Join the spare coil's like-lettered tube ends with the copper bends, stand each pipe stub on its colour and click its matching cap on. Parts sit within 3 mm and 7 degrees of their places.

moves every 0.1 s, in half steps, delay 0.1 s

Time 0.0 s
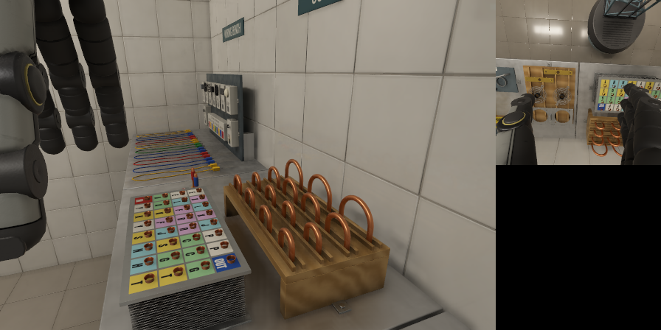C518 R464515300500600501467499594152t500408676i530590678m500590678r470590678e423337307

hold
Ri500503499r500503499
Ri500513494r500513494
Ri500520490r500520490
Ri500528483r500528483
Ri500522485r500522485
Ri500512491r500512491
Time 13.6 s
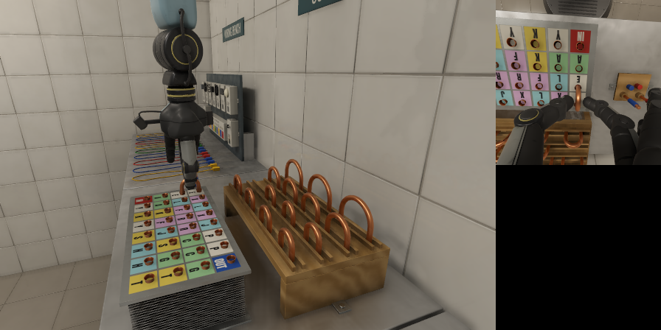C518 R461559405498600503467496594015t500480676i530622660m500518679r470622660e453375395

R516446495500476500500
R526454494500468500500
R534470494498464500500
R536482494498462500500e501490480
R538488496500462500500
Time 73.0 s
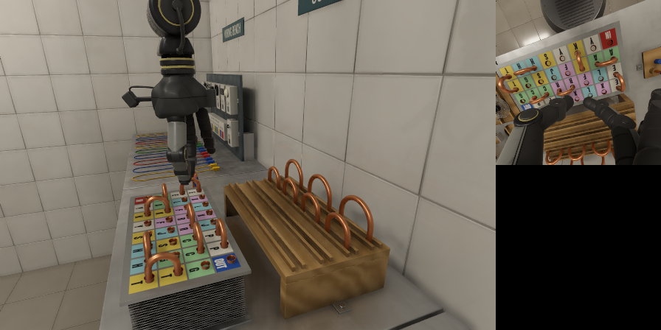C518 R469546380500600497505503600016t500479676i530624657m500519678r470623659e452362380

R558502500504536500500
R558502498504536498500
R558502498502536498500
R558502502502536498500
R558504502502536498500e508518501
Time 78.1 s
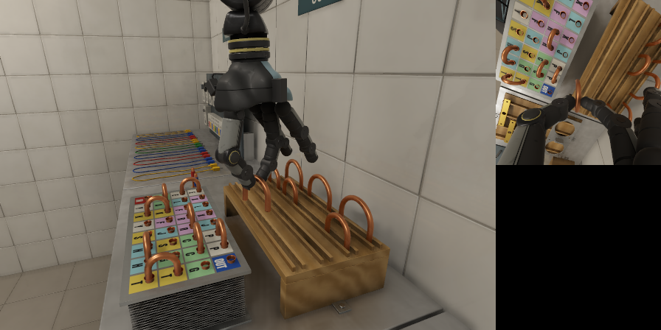C518 R498541358503600503571495570007t500483676i530616665m500513678r470615665e454364356

R416500441498466502500
R420514441498466502500
R437536452500474502500i500501499
R458550469500484502500
R477550485500492502500
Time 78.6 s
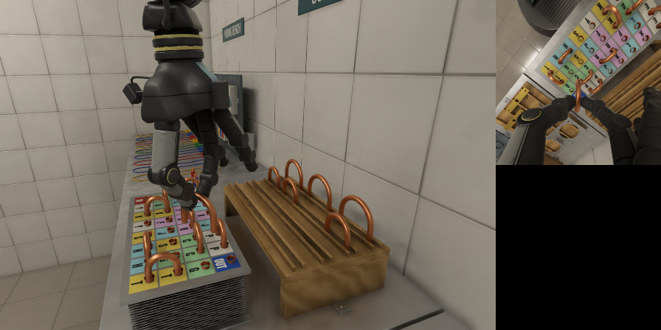C518 R477543343502600503547496588007t500483676i530616665m500513678r470615665e451361340

R492540495i500499500
R500520500
R500506500
R500498500498500500500
hold
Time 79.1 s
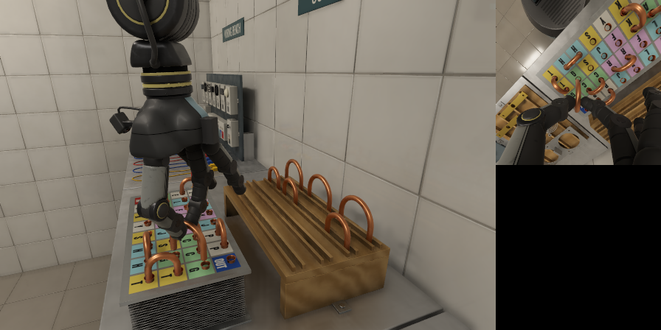C518 R474552341501600503544497590007t500483676i530615664m500513678r470615665e454368337

hold
R502508500504498500500
R502514500506498498500
R502514500
R500512502
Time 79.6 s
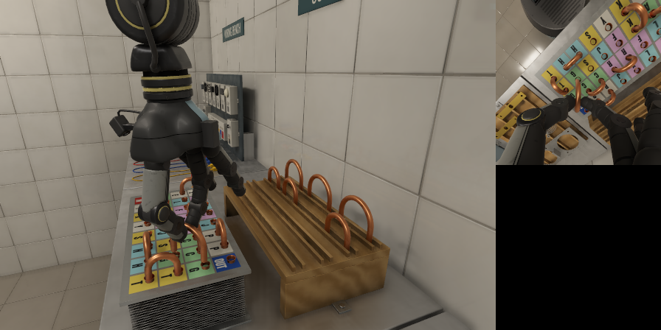C518 R474553341502600504543495590007t500483676i530615664m500513678r470615665e454369335

R500512502502500500500
R498514500
R500512498
R500508500
R500504502
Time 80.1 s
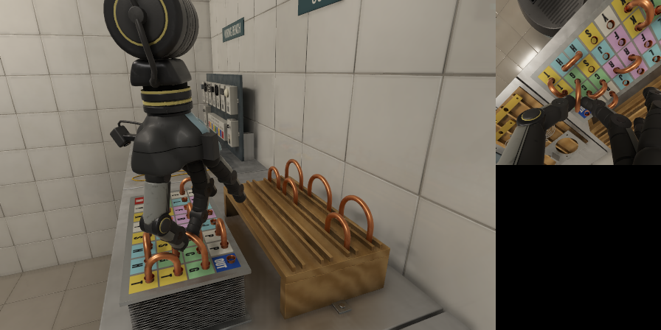C518 R475557341502600506543494590007t500483676i530615664m500513678r470615665e455373333

R500504502
R500502500
hold
hold
hold
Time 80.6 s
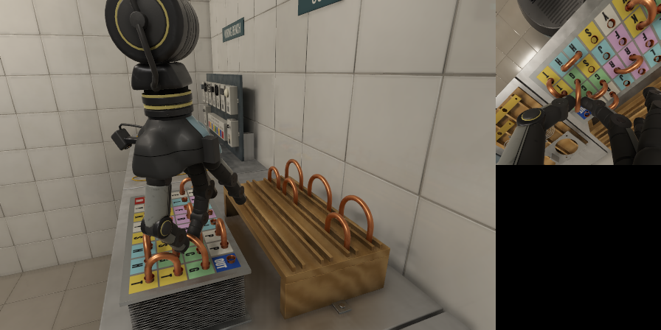C518 R475557341502600506543494590007t500483676i530615664m500513678r470615665e455374333

Rt500501500m500499499
Rt500501500m500499500
Rt500499500m500501500
hold
Rt500498500m500501500
Rt500498500m500502500
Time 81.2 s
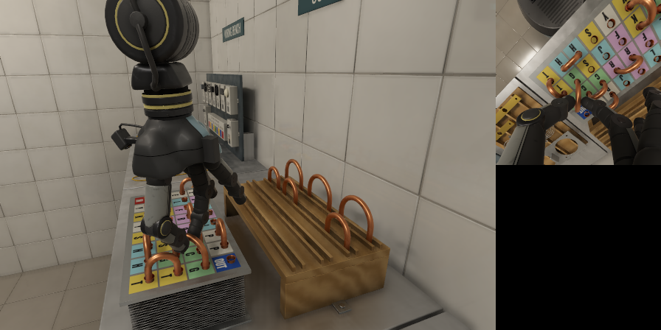C518 R475557341502600506543494590009t500482676i530615664m500515678r470615665e455374333

Rt500497500m500503500
Ri500504497m500504500r500504497
Ri500507495r500507495
Ri500507495r500507494
R500488500i500506496r500506495
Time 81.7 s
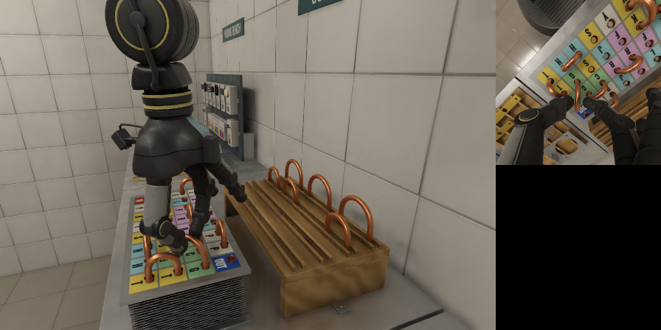C518 R475557341502600506543494590016t500479676i530620661m500518678r470620661e455374333

R500470500i500503497
R508450501500504498500
R522434507502512498500i500502498
R543440513506520498500
R565460520508528497500i500505496
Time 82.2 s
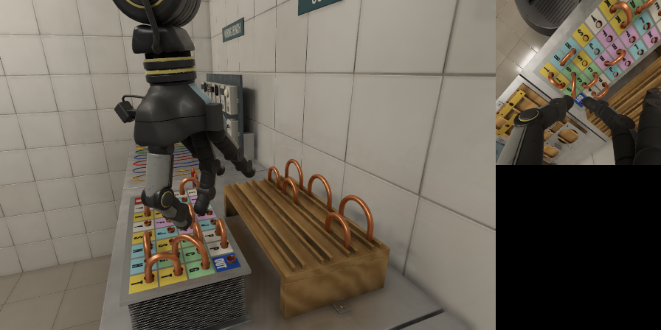C518 R478546342504600506548492587016t500479676i530621661m500519678r470624657e452365333

R582482523508532495500i500504496
R592498526508534495500i500502498e513518517
R592508528506536494500e520528523
R590510528505536492500e520532523
R590510526505534492500e518532525
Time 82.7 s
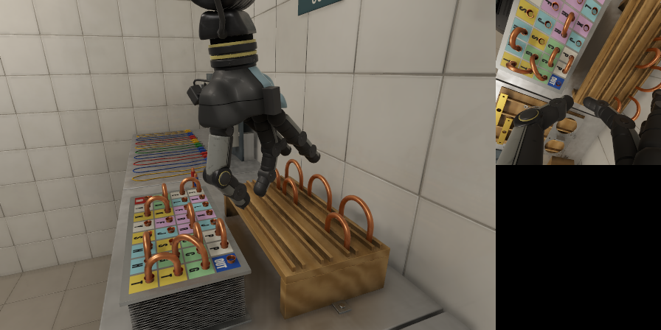C518 R501543349511599510572485568016t500479676i530625657m500519678r470624657e453365336

R590512526505534492500e518534531
R592512528505534490500e520538537
R590514528505534490500
R584516527503530492500
R576522523501522492500
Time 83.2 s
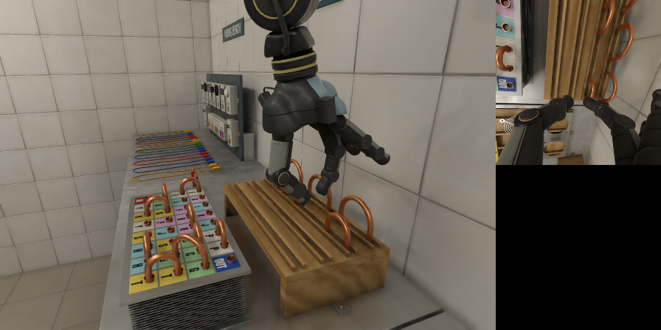C518 R526547356521597510588477541016t500479676i530625657m500519678r470624657e458375345

R555526516500514494500
R529530508500506496500
R508524503
R500512498500500498500
hold
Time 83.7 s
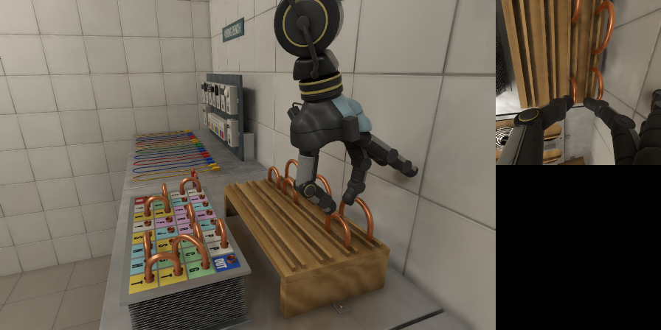C518 R536553359524597509591474532016t500479676i530625657m500519678r470624657e461385352

hold
hold
R500512500
R500522500
R500528500
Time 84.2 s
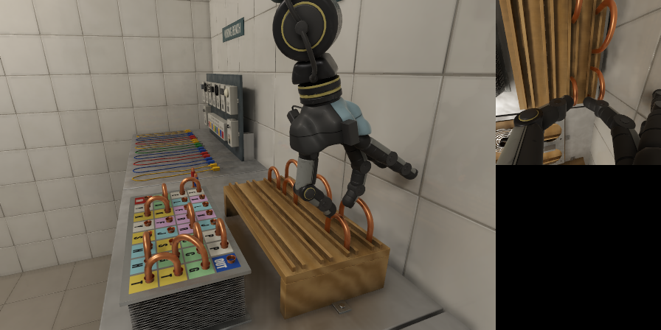C518 R535556359524597509591474532016t500479676i530625657m500519678r470624657e462388352

R502524500
R498518500
R500510500
R500504500
hold
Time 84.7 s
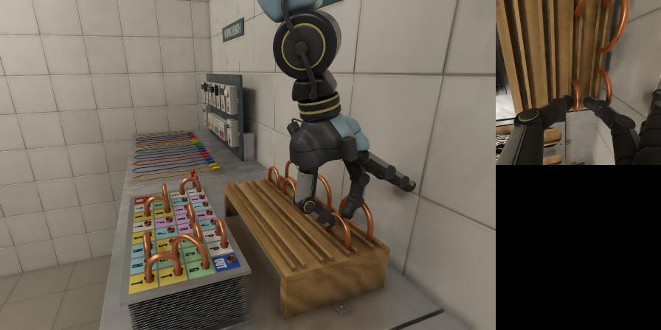C518 R536560359524597509591474532016t500479676i530625657m500519678r470624657e463391351

Rt500502500m500497500
Rt500505500m500494500
hold
Rt500505500m500494499
Rt500505500m500494499
Rt500502499i500499501m500496498
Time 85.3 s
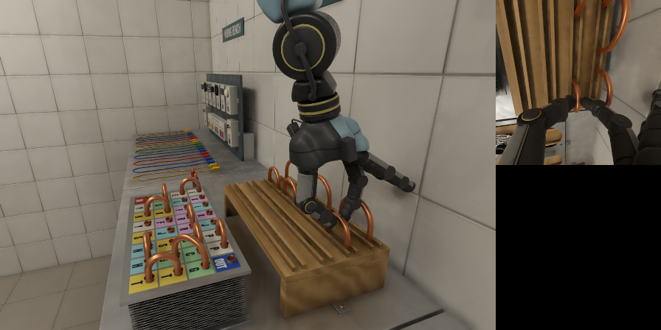C518 R536560359524597509591474532007t500483676i530625657m500514679r470624657e463391351

R500496500t500501499i500496504r500498502
R498480500i500494505r500497503
R494464502m500497499r500496503
R475458512500494500500
R449464523500488500500i500497502r500498502
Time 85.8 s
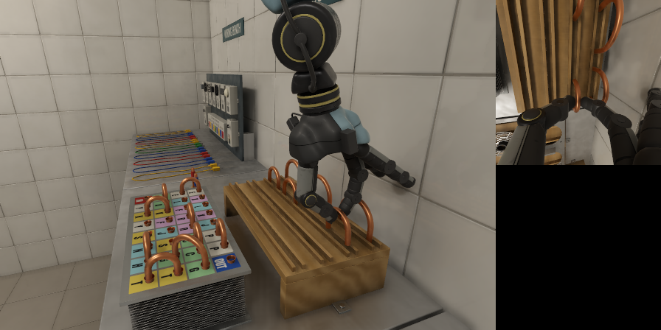C518 R535556359525597509591474532006t500483676i530619662m500513678r470621660e462388351

R426472533500480500500i500497502r500496503
R408482538500470502500
R401490543500464502500r500498502
R401494545500462502500r500499501
R401496545500464502500
